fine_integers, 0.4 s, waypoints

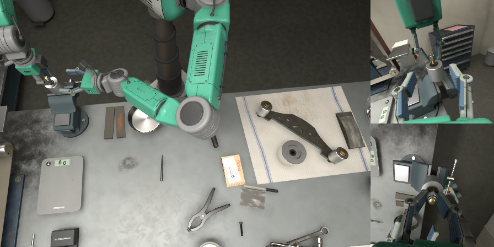R 544 -19 231, 0 -2 -100, -66 -75 1, 19. L 499 42 234, 60 -78 -20, -79 -61 0, 66. Base. Camera 500 662 1010, -24 -24 -94, -72 70 0
54405,-1949,23085,29218,-11113,42,1931,49891,4224,23414,18611,-9168,15239,6629,0,0,0

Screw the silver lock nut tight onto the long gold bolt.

54241,-2122,23304,29218,-11123,60,0,49830,4225,23442,18610,-9170,15244,6631,1,15,0
